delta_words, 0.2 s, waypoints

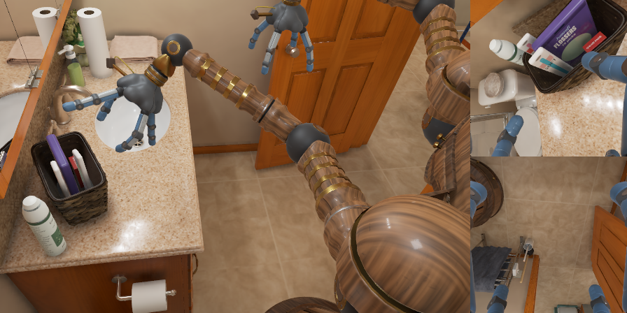R 204 619 1079, 0 100 0, 52 0 85, 195, tips 0 -110 179, 109 0 179, 0 109 179, -109 0 179. L -282 679 722, -61 68 -41, -56 0 83, 119, tips 0 70 179, 143 0 160, 0 -69 179, -146 0 158. Camera 951, 6 72 69, 100 -8 0

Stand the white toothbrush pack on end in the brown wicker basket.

done
